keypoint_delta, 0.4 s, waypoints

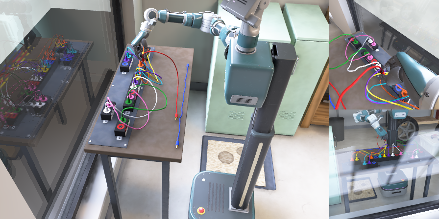R -112 921 1377, 25 90 -35, -94 14 -31, 1, tips 13 36 124, 16 60 125, 7 45 63, -10 43 56, -22 42 51. Base. Camera 1120, 0 69 73, 100 0 0

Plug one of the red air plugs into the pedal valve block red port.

R443538441491477447499472449t502511497i502488496m500500501r500500500l500500500 B500500500
